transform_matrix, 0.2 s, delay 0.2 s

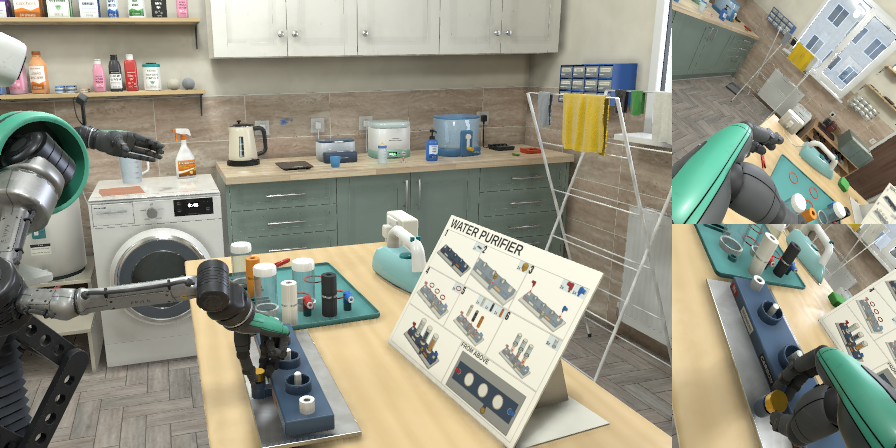R 143 -628 58, 0 0 -100, 100 -1 0, 17, tips 12 29 124, 24 63 126, 6 60 124, -10 41 58, -22 41 53. L 494 95 366, 1 -96 -27, -100 -4 8, 96, tips 15 12 123, 21 -106 124, 4 -106 125, -13 -107 122, -28 -104 102. Base. Camera -580 -1316 570, 79 56 -24, 58 -82 -2
right matrix: 0.010 1.000 0.005 0.143 1.000 -0.010 -0.004 -0.628 -0.004 0.005 -1.000 0.058; gripper: 0.017; thumb: 0.012 0.029 0.124; index: 0.024 0.063 0.126; middle: 0.006 0.060 0.124; ring: -0.010 0.041 0.058; little: -0.022 0.041 0.053
left matrix: 0.084 -0.996 0.013 0.494 -0.271 -0.035 -0.962 0.095 0.959 0.078 -0.273 0.366; gripper: 0.096; thumb: 0.015 0.012 0.123; index: 0.021 -0.106 0.124; middle: 0.004 -0.106 0.125; ring: -0.013 -0.107 0.122; little: -0.028 -0.104 0.102
base: 0.000 0.000 0.000

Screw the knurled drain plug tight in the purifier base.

right matrix: 0.747 0.665 0.006 0.144 0.665 -0.747 -0.003 -0.625 0.002 0.006 -1.000 0.057; gripper: 0.002; thumb: 0.019 0.043 0.121; index: 0.023 0.056 0.124; middle: 0.006 0.057 0.123; ring: -0.010 0.041 0.056; little: -0.021 0.041 0.052
left matrix: 0.085 -0.996 0.013 0.495 -0.270 -0.035 -0.962 0.095 0.959 0.078 -0.272 0.366
